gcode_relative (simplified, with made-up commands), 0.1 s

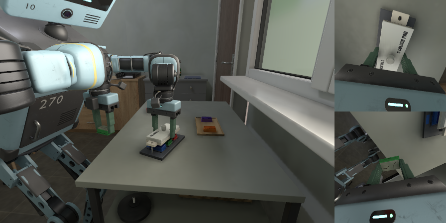R 334 -58 89, -1 1 -100, 98 -21 -1, 49. L 518 30 53, 0 -1 -100, -98 21 0, 59. Base. Camera 697 -515 320, -28 91 -31, 96 29 -2

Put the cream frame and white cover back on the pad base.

T1 G91 G1 X0.0 Y0.0 Z0.0 A0.0 B0.0 C0.0 S44.6
T2 G91 G1 X-0.1 Y0.0 Z-3.0 A0.0 B0.0 C0.0 S45.1
